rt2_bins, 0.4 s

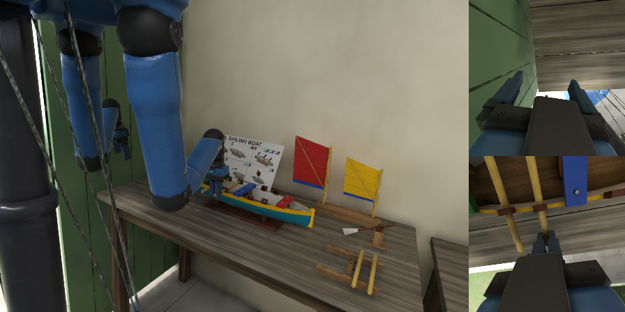R 458 1 115, 17 5 -98, 26 -97 0, 11. L 303 501 173, 22 7 -97, 1 -100 -7, 94. Base. Camera -177 -715 529, 68 68 -26, 72 -69 7

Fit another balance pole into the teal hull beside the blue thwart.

0 128 128 128 128 128 128 176 128 128 128 128 128 128 0 128 128 128
